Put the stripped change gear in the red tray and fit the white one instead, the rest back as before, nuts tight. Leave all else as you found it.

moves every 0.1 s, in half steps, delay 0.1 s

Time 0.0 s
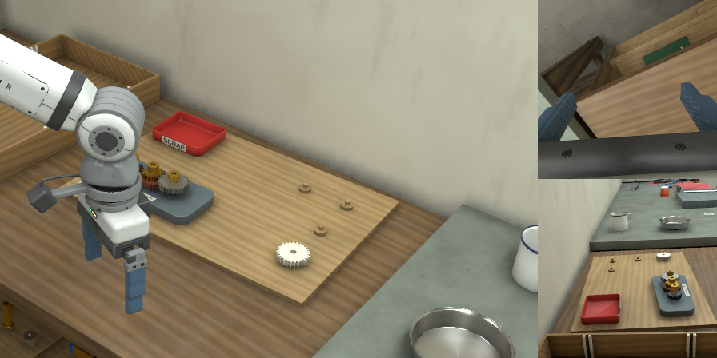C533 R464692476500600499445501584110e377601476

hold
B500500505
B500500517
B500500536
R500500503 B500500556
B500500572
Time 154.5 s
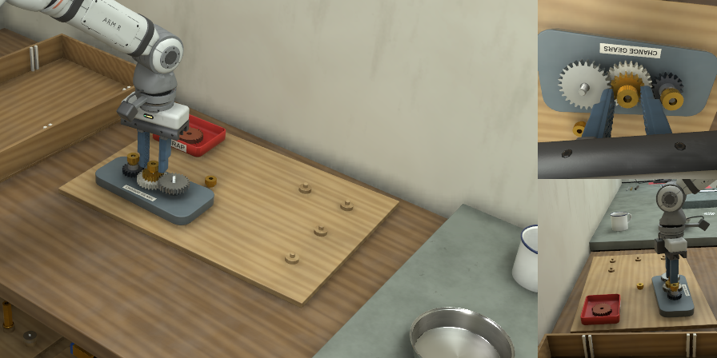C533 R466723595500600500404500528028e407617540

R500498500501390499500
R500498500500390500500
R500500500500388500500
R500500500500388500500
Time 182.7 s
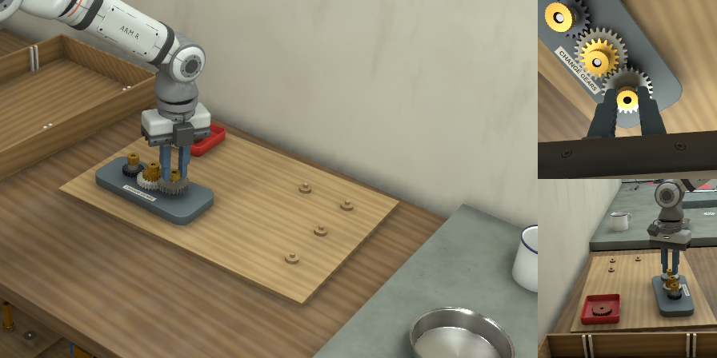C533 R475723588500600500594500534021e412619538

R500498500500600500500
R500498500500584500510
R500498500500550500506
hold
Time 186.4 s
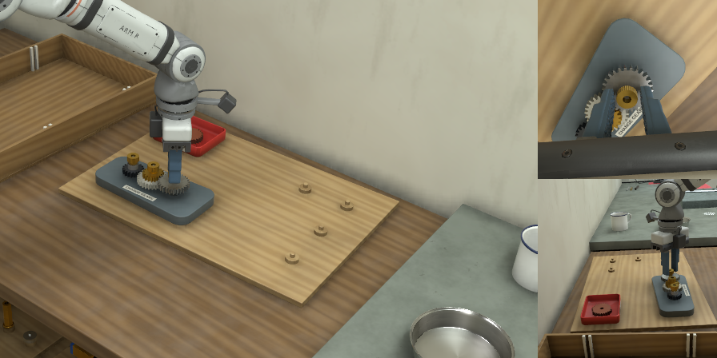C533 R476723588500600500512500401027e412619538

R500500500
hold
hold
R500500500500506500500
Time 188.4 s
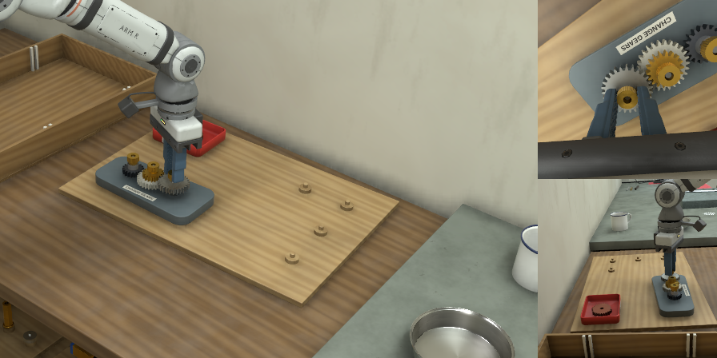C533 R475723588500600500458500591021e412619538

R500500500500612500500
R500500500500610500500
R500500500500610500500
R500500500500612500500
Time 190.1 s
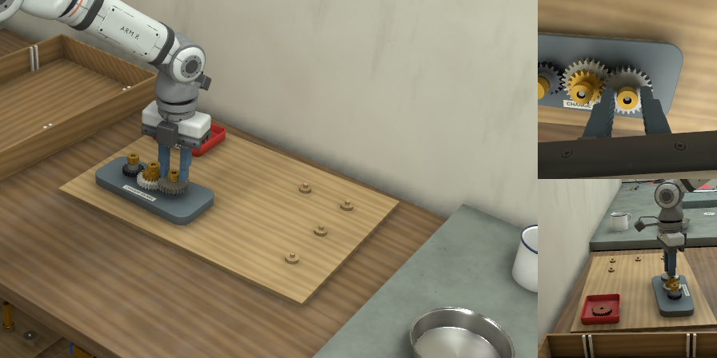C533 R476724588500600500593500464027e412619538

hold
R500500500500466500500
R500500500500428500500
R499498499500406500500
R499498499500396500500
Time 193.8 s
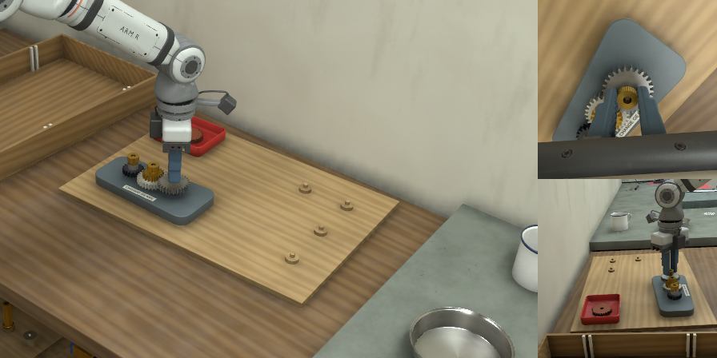C533 R476723588500600500508500400021e412619538

R500500500499592501500
R500500500500604500500
R500500500500610500500
R500500500499610501500
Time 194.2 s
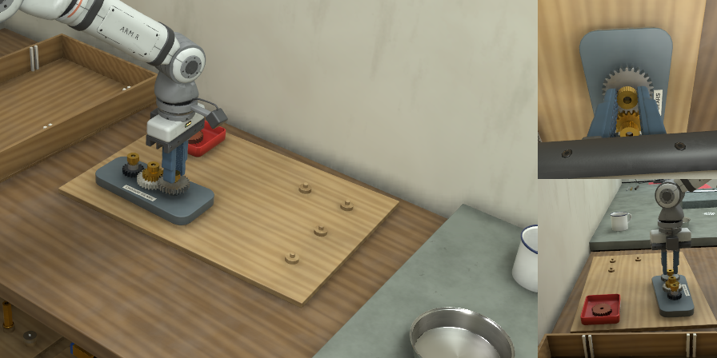C533 R476723588500600500441500419021e412619538

R500500500499610501500
R500500500500612500500
R500500500500612500500
R500500500499610501500
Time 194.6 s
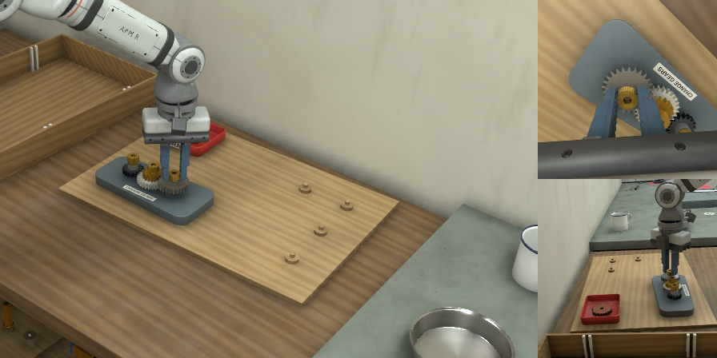C533 R476724588500600500401500489021e412619538

R500500500499610501500
R500500500500610500500
R500500500500612500500
R500500500500612500500
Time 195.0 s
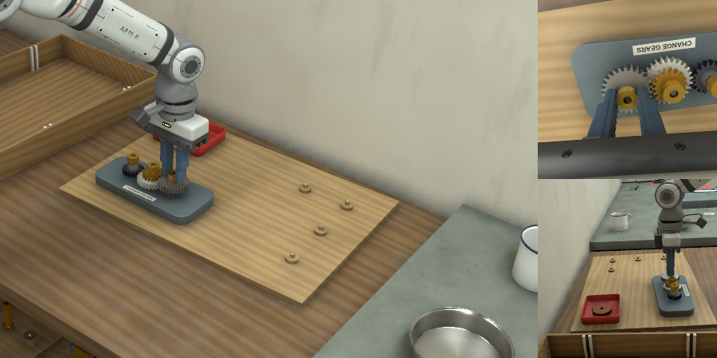C533 R475724588500600500425500566021e412619538

R500500500500610500500
R500500500501610501500
R500500500501612501500
R500500500500612500500
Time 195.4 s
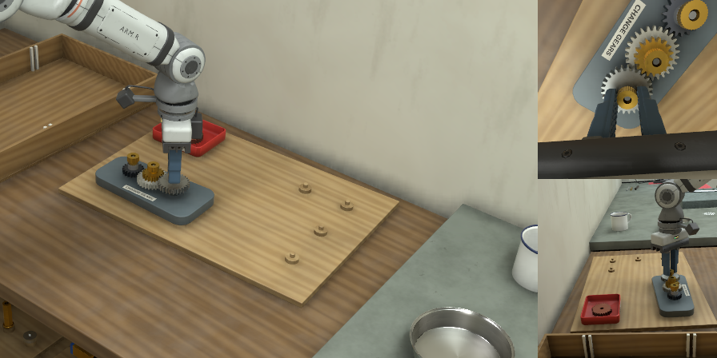C533 R475724588500600500498500600021e412619538

R500500500500610500500
R500500500500610500500
R500500500500612500500
R500500500500610500500
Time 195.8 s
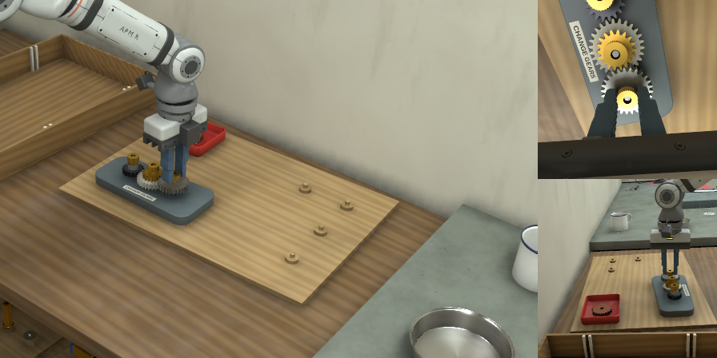C533 R475724588500600500579500561021e412619538

R500500500500610500500
R500500500500610500500
R500500500501600501500
R500500500501584501510
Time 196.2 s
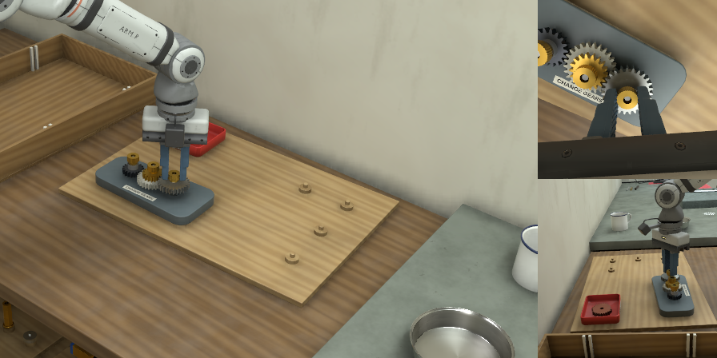C533 R476724588501600500600499494021e412619538

R500500500499550501507
R500500500499518501500
hold
hold
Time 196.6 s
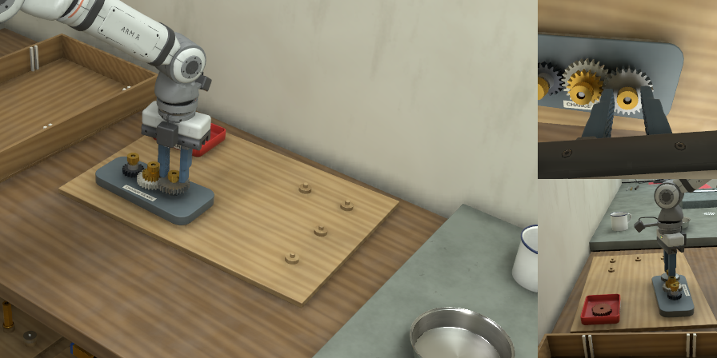C533 R476724588500600500593500464028e412619538

hold
R500498500501464499500
R500498500501426499500
R499500499500404500500
R500500500500394500500
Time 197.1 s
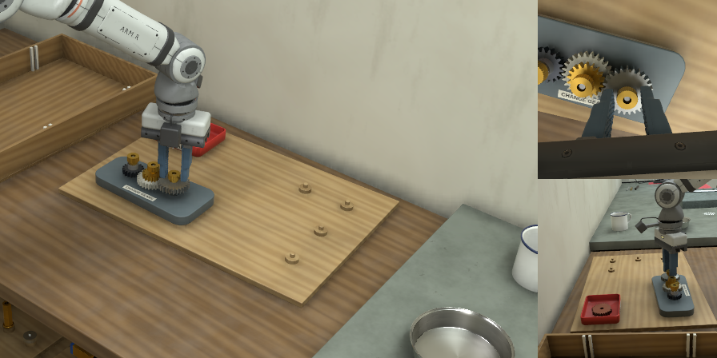C533 R476724588500600500600500499028e412619538

R500500500500390500500
R500498500500390500500
R500500500500390500500
R500500500500390500500
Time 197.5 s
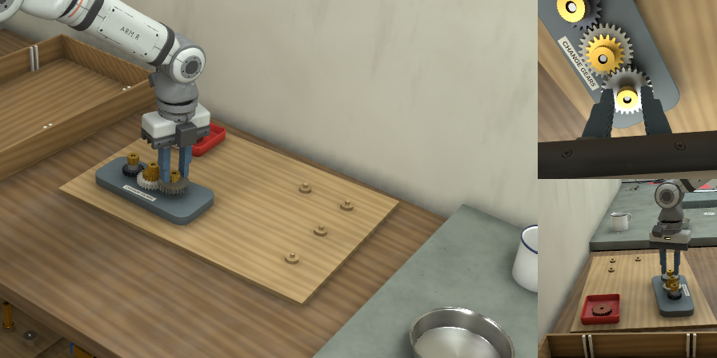C533 R476724588500600500576500565028e412619538

R500500500500388500500
R500500500501388499500
R500500500501390499500
R499498499500390500500
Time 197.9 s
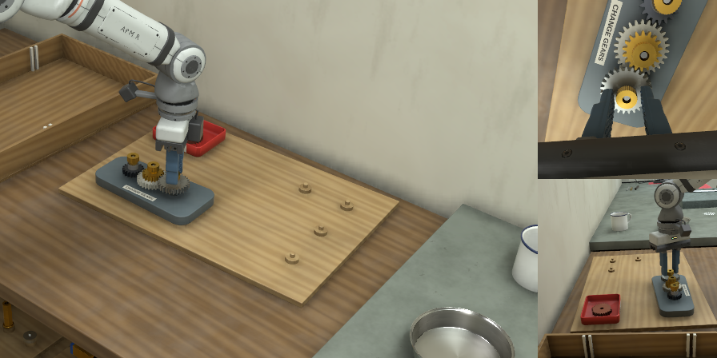C533 R476724588500600500503500600028e412619538

R499498499500390500500
R500500500500390500500
R500500500500388500500
R500500500500388500500
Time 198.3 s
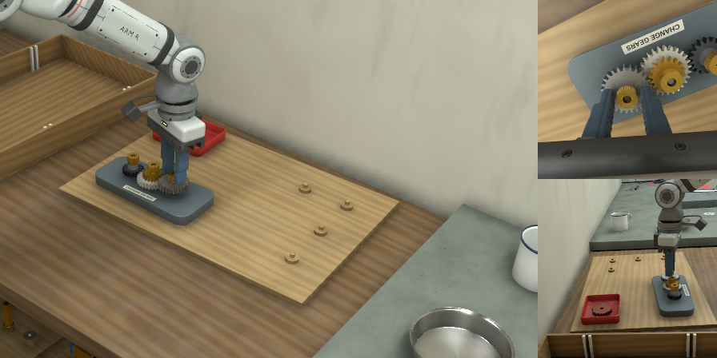C533 R476724588500600500429500570028e412619538

R500500500500390500500
R500500500500390500500
R500500500501390499500
R500498500501390499500
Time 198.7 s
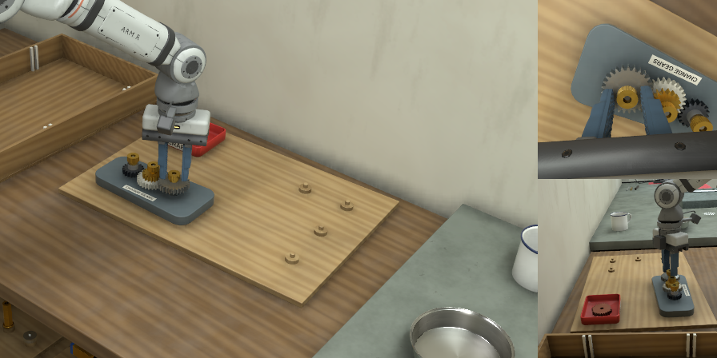C533 R476724588500600500400500494028e412619538

R500498497500388500500
R500500500500388500500
R500500500501390499500
R500500500501392499500
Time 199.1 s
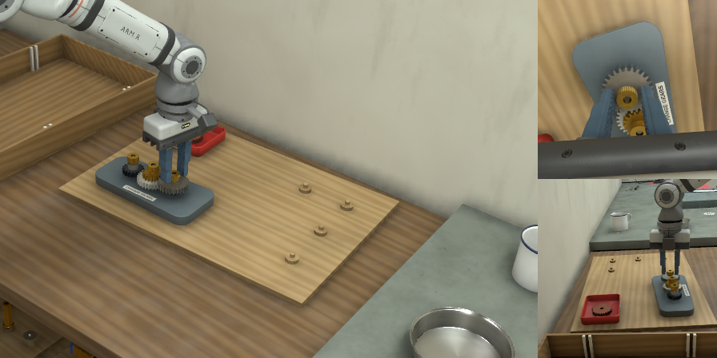C533 R476724588500600500437500422028e412619538

R499500499500400500500
R500500500500414500500
R500498500500448500500
hold
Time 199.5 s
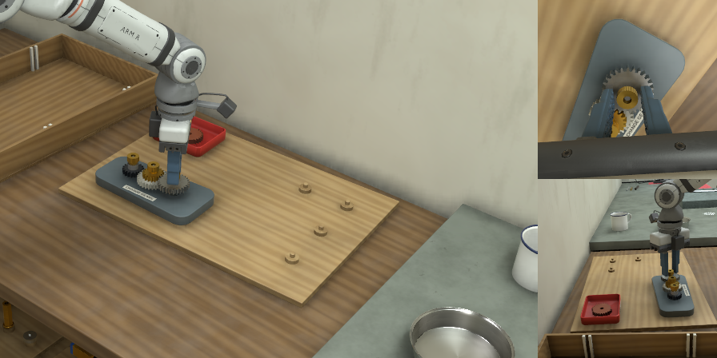C533 R476724588500600500506500400028e412619538

R500500500
R500500500500500500483
R500500500
hold
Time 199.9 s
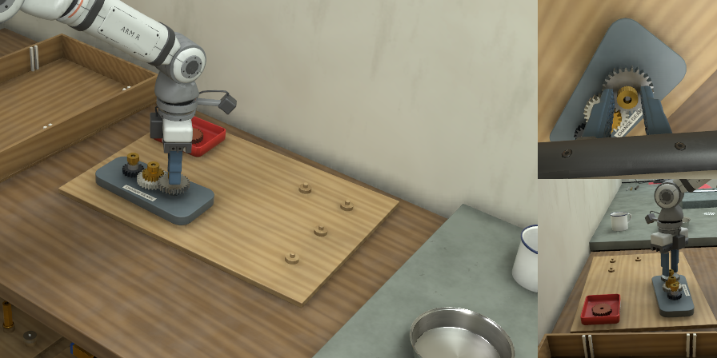C533 R476724588500600500514500401028e412619538

hold
hold
hold
R500500500500506500500
